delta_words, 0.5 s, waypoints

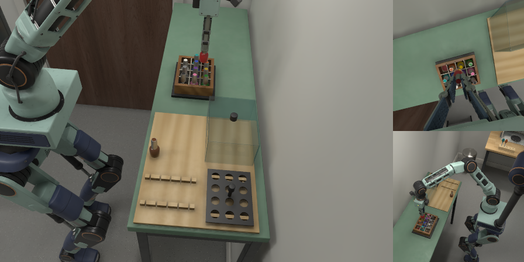R 71 601 912, 0 100 0, -5 0 -100, 16. Camera 779, 5 76 65, 100 -7 0

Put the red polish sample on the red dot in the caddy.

R right 15 down 11 away 62 tipaway 0 close 16
